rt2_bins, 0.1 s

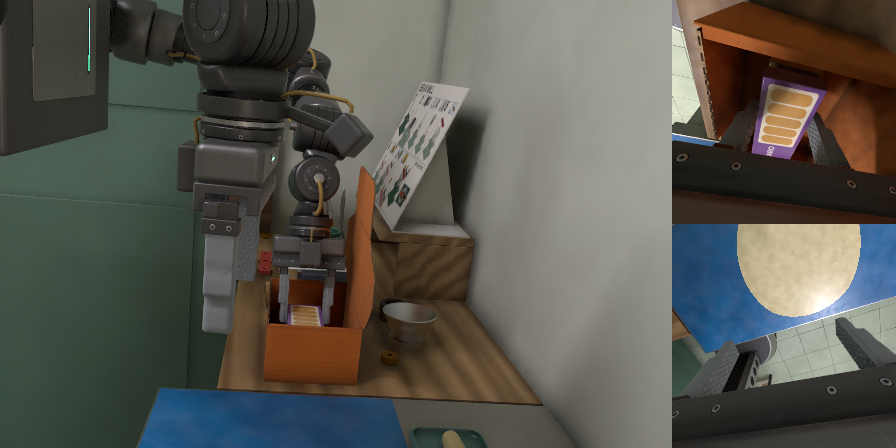R 452 -457 1079, 0 0 -100, 0 -100 0, 110. L 499 6 882, 3 -26 -96, 99 11 0, 54. Base. Camera 525 -962 1259, 1 97 -23, 100 1 9

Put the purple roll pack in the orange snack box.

0 128 128 128 128 128 128 0 128 129 127 128 128 128 153 128 128 128
